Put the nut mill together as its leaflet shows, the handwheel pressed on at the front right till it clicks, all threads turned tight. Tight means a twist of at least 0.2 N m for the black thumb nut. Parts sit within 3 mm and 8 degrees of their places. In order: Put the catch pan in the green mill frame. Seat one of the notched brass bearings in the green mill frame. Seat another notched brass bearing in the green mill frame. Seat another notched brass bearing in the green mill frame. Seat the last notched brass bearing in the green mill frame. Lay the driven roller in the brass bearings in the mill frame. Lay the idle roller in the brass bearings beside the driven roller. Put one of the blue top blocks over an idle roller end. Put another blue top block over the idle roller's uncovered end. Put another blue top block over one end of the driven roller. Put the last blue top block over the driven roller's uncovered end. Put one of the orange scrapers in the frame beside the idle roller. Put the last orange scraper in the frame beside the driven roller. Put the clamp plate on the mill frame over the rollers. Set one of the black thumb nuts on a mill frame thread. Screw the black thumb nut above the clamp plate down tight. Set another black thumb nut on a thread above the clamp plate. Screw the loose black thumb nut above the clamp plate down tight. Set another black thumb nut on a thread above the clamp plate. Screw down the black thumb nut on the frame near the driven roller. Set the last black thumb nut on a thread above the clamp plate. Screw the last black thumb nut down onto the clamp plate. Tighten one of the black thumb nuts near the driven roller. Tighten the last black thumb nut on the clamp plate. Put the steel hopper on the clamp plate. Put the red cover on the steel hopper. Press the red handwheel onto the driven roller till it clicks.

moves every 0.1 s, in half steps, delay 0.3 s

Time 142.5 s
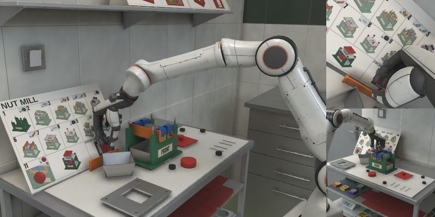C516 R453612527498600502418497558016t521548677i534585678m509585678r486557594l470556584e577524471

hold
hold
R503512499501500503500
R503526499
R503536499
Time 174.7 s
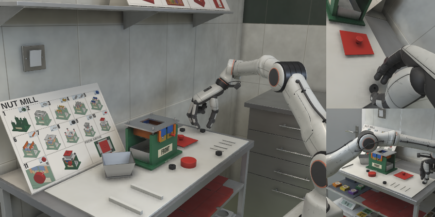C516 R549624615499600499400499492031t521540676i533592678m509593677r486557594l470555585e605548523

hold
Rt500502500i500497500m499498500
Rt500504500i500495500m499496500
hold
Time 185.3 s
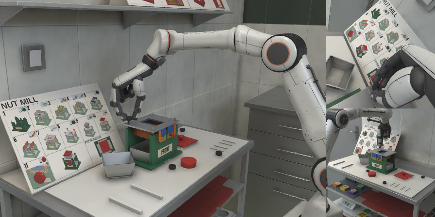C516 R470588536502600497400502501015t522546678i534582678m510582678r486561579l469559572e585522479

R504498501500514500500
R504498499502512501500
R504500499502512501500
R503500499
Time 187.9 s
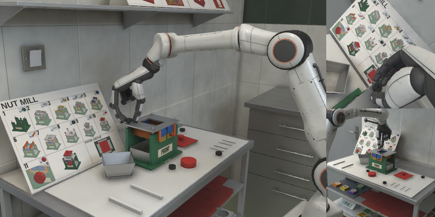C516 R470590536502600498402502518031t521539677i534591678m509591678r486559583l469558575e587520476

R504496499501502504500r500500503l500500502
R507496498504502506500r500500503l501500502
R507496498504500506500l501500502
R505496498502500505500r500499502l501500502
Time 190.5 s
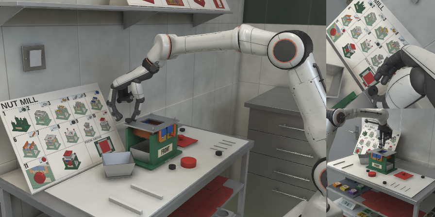C516 R468590535497600501402497518037t517534677i534592678m509592678r486557594l470555585e589519474

R538498531
R528498557t499499500
R513502564t499499500
R494502553m500493498
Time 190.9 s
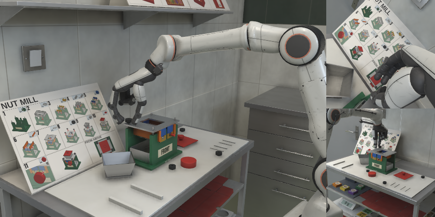C516 R472590530496600501402496518031t523542676i534593678m509596679r486557594l470555585e594517471

R477502528i499494499m500499500
R465498496
R469496468i500499499
R481498453i500501500
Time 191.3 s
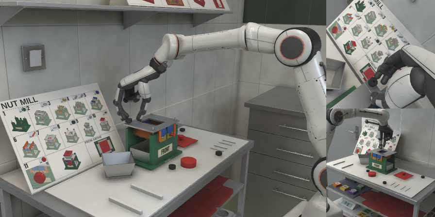C516 R473590542497600501402496518031t522541676i534594678m509592677r486557594l470555585e589520477

R497498444i500501500
R512498443t507506500
R525498466t506508499
R537498498t501502500
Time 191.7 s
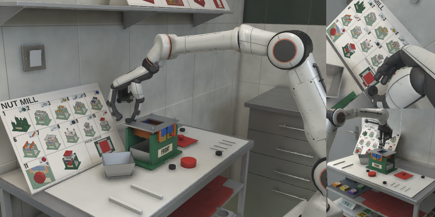C516 R468590536497600501402497518037t516534677i534592678m509592678r486557594l470555585e589519474

R537498528t499500500
R527498554
R512500566t499499500m499494498
R493500555m499493498
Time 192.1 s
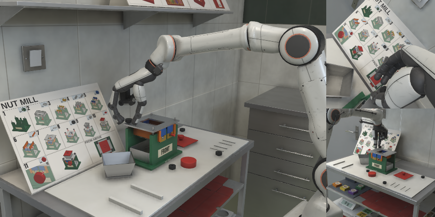C516 R472590530496600501402496518032t523541677i534593678m509596679r486557594l470555585e594517471

R479502529i499495499m500499499
R468500495
R469496468m500501500
R479496452
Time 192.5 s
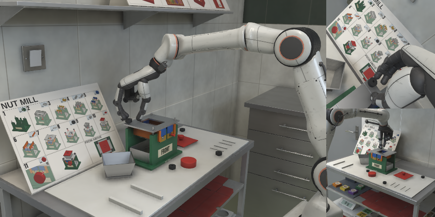C516 R472590542497600501402497518031t521541677i534593678m509592678r486557594l470555585e589520477

R496496445
R512498445t507506499
R527500465t506508499
R537498497t501502500
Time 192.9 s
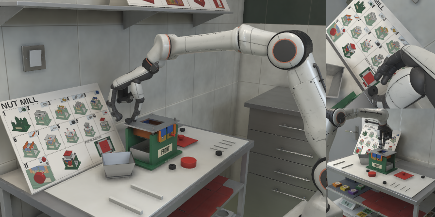C516 R468590536497600501402497518038t516533677i534592678m509592677r486557594l470555585e589519474

R536498530
R526498556i500501500
R512500566m500494499
R493502555m500494499
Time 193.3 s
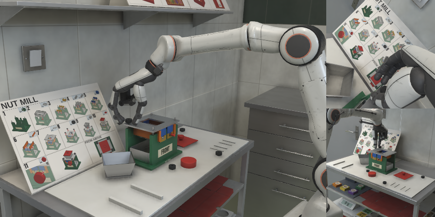C516 R472590530496600501402496518032t523541677i534592678m509596678r486557594l470555585e594517471

R479502529i499495500m500499500
R468500495
R470496466i500499500m500501500
R480496450
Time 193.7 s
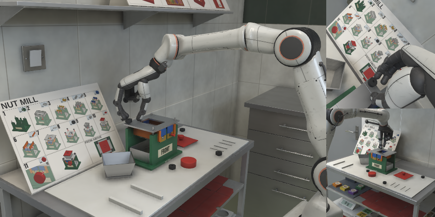C516 R473590542497600501402497518031t522540677i534594678m509592678r486557594l470555585e589520477

R496496445
R512498445t506506499
R525498466t505507499
R537498497t501502500
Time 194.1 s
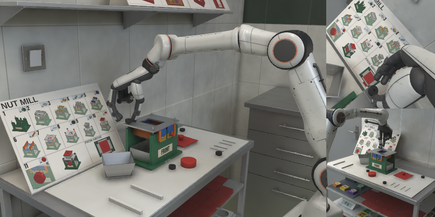C516 R468590535497600501402497518037t516534677i534592678m509593678r486557594l470555585e589519474

R536498530
R526498556t499499500
R512500566m499494498
R494500553m499494498
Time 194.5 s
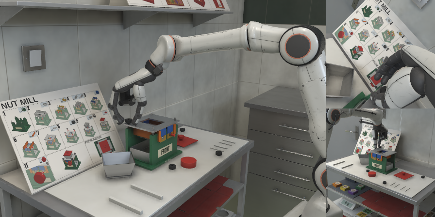C516 R472590530496600501402496518032t522541677i534592678m509596679r486557594l470555585e594517471

R479502529m500499500
R468500495
R471498479
hold
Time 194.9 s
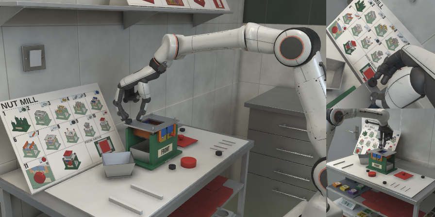C516 R472590542497600501402496518031t522540677i534593678m509592677r486557594l470555585e589520477

R499496496
Rt502503500
Rt503503500
R498498487t503504500
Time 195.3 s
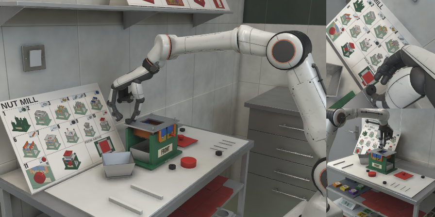C516 R468590540497600501402497518033t519538677i534592678m509593678r486557594l470555585e587521477

R494498464
R498498446t505505499
R510500444t508508499
R526498465t507510498
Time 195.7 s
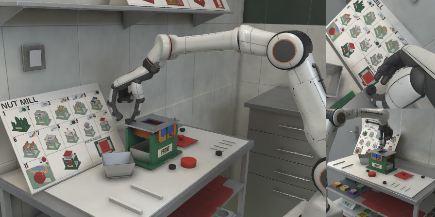C516 R468590538497600501402497518034t517537677i534592678m509593678r486557594l470555585e588520476

R539498497t500501500
R538498529t498498500
R526498556
R512500566m499494498
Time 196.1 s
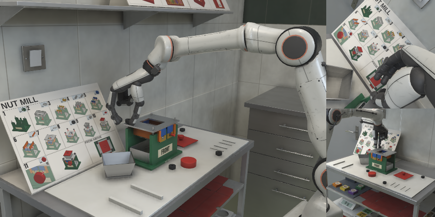C516 R471590529496600501402496518028t524543676i534592678m509593678r486557594l470555585e593517470

R493502555t499499500m499493498
R477504528m500499499
R468500495
R470496466m500501500
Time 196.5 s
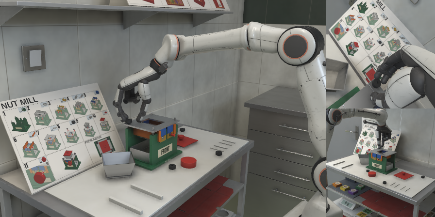C516 R474590539496600501402496518032t522541676i535596679m509593678r486557594l470555585e591519476

R482496451
R496496445
R511498447t507506500
R525498466t506507499
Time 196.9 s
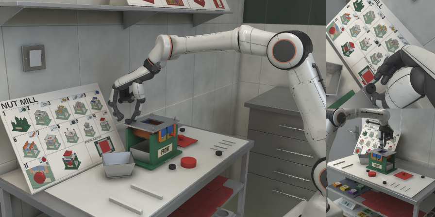C516 R468590538497600501402497518034t516537677i534592678m509592677r486557594l470555585e588520476

R537498497t501502500
R537498528
R526498556
R512502566t499499500m500494499
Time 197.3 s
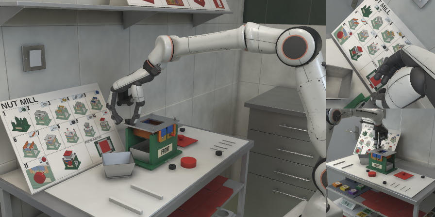C516 R471590529497600501402496518030t523541676i534592678m509593677r486557594l470555585e593517471

R495502556m500493499
R479502529m500498500
R468500495m500501500
R470496466
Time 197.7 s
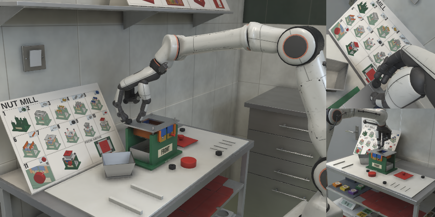C516 R474590539496600501402496518033t522540677i535596679m509593678r486557594l470555585e591519476

R481496453m500501500
R496496445
R512498445t506506499
R526498465t506508499
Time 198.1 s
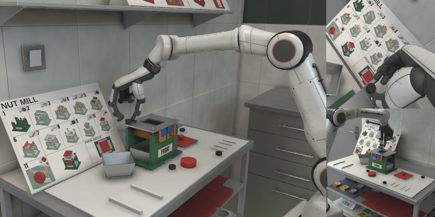C516 R468590538497600501402497518035t517537677i534592678m509593678r486557594l470555585e588520476

R537498498t501502500
R536500530
R527498554
R512500566m499494498
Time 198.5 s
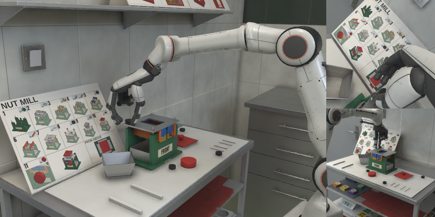C516 R471590529496600501402496518030t522541676i534592678m509593678r486557594l470555585e593517471

R495502556m499493498
R478504530
R468500495m500500501
R468498465m500501500
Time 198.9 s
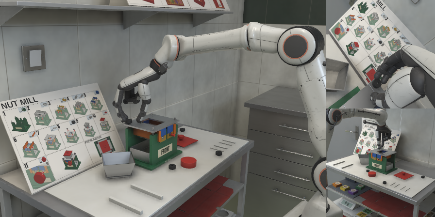C516 R474590539496600501402496518033t522540677i535596679m509593678r486557594l470555585e591519476

R479496452
R496496445
R512498445t508506499
R526498463t508508499
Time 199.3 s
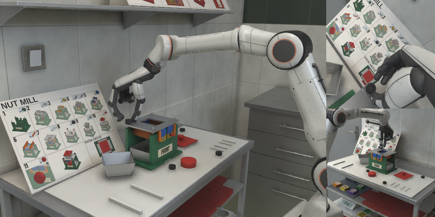C516 R468591538497600501402497518034t515537677i534592678m509592678r486557594l470555585e588520476

R537498497t502502499
R536498530t499500500
R526498556m500499500
R514502560
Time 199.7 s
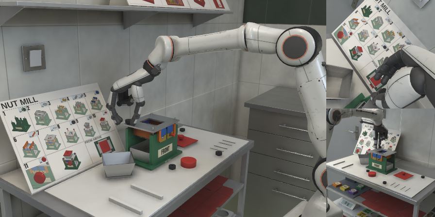C516 R471590529497600501402496518030t523541676i534592678m509593677r486557594l470555585e593517470

R499502538m500493498
R490502509m500498500
R487500483i498495499m500500501
R491498473m500501500
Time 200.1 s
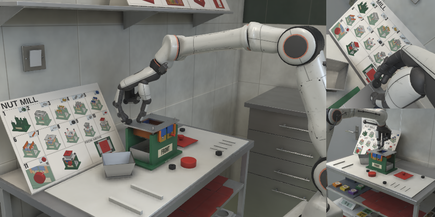C516 R474590538496600500402496518033t521541676i535597679m509593678r486557594l470555585e591518475

R495498483m500501500
Ri501500500
Ri501501500
hold
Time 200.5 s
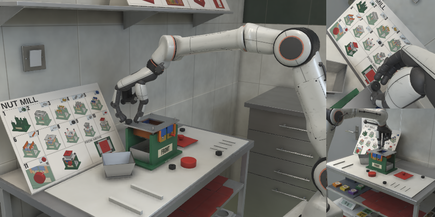C516 R471591536497600501402497518030t521541676i533592678m509592678r486557594l470555585e591518474

R504498499t500504500i500496500m500495500
R506500500501500503500
R506502500t500504500m500495500
R504502501499500502500t500504500i500496500m500495500
R502504501499508502500i500496500m500499500
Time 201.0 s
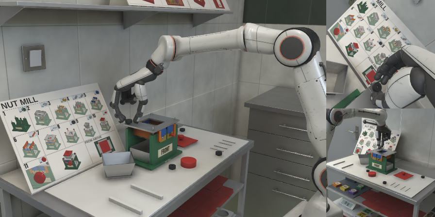C516 R471591536496600501402496518027t521542676i534590678m509590678r486557594l470555585e591518474

R503504499500522500500t500504500i500499500
R503504497500532500500t499499500m500499500
R501504496500534500500t502512497i498493498m500491497r500500498l500500498
R501504496500534500500t504526491i497485495m499484493r500500496l501500496
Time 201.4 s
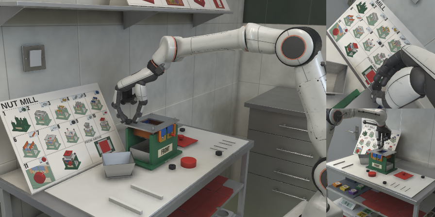C516 R472591536495600501403495523020t521546676i534586678m509587678r486557594l470555585e592517472

R501504496502536501500t506537485i497480493m499481491r500500496
R501502498502536501500i497481493r500500496l501501496
R501502498502534501500t508535486m499482492r500500496l501501496
R501502498500534500500i496482493r500500496
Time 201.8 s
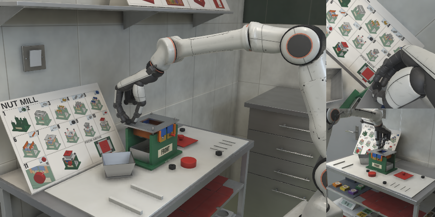C516 R471591535496600502411496546014t519549676i534585678m509584677r486557591l470555582e594516469

R501502498500534500500t510535486r500501496l500501497
R502502501501536498500t511534486m499481491r499501496l500501497
R503502499503536499500
R503502499502536501500t513535486r499501496l500501497
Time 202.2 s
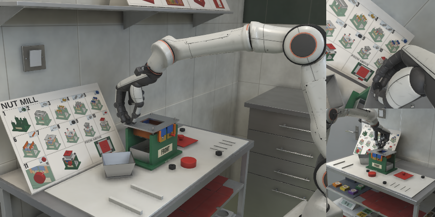C516 R471591535496600502426495567012t517550675i534583677m509584678r486557586l471556578e593516467

R502500501500536500500
R502500501500528500500
R502500501501516498500t515535485r500502498l500501499
R504500501501506498500
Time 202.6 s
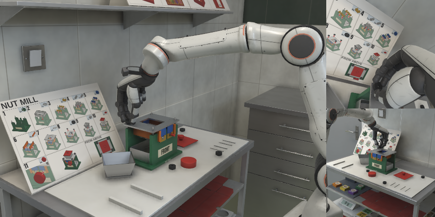C516 R471591535496600504446495584012t516550675i535583677m510585678r486558582l469558574e589517466

hold
R504500501t517535485m498480490r500502499
R504500501500510500500
R502500501500526500500
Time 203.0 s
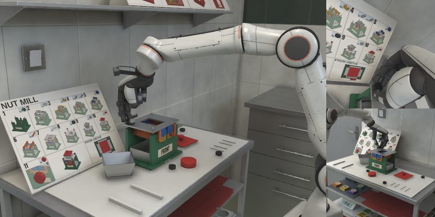C516 R471591535498600504453495588012t516550675i535582677m510585678r486560580l469559573e588518466

R502500501500536500500
R502500501500538500500t518535485i495483493
R502500501500530500500
R504500501500518500500
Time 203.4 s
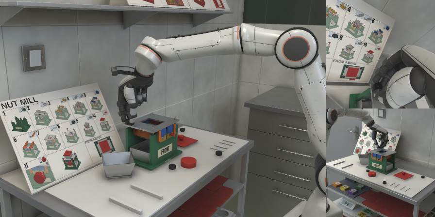C516 R471591535498600505464495593012t516550675i535582677m509585678r486561579l469559573e585519466

Rt522536485m498479490
hold
Rt523536484
Rt513519494i498491497m500489495
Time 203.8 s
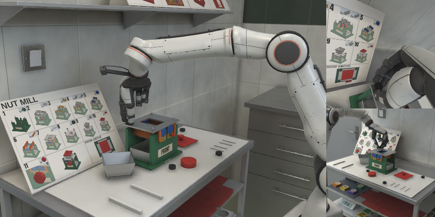C516 R471591535498600505479495598012t514550675i534582677m509585678r486561579l469559573e581521466

Rt499500500i500499500m501500500
Rt500499500i500501500m501501500
Rt500498500i499502500m500501500
Rt501498500i499503500m500501500
Rt501498500i500502500m500502500
